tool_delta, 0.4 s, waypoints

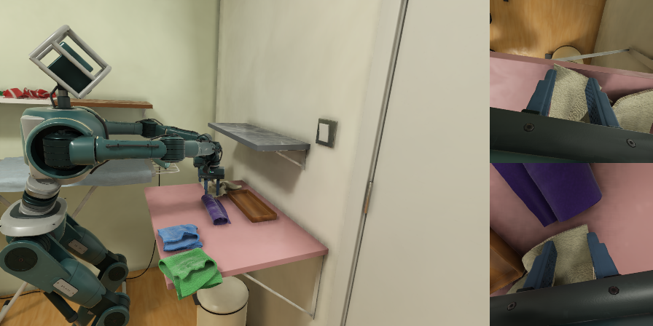R -122 466 1200, 2 100 0, -100 2 -4, 40. L -180 466 1383, 2 100 1, 94 -2 34, 38. Base. Camera 490, 2 26 97, 100 -7 0

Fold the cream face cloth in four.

R499499511499501500497 L501503512501500500500 B500500500
